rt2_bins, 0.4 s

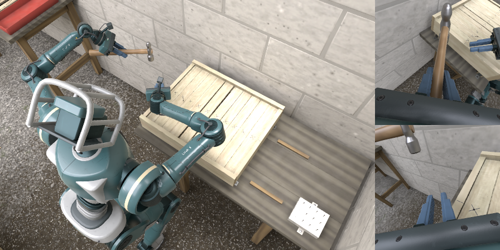R 506 125 168, 67 57 -48, 65 -76 0, 16. L 517 340 257, 41 -57 -71, -81 -58 -1, 21. Base. Camera -93 -557 1287, 38 34 -86, 60 -80 -5

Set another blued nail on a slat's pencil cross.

0 127 121 133 96 151 177 219 128 128 128 128 128 128 255 128 128 128
